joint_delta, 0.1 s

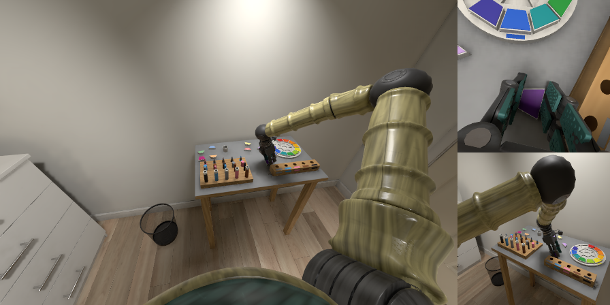R joints 133 55 16 104 -93 -65 -51, 672 -591 35, -2 -37 -93, -100 2 1, 34. Torso joints 605. Camera 128 -38 666, 71 -34 -62, -43 -90 0

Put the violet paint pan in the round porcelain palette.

R502505505501498493498492
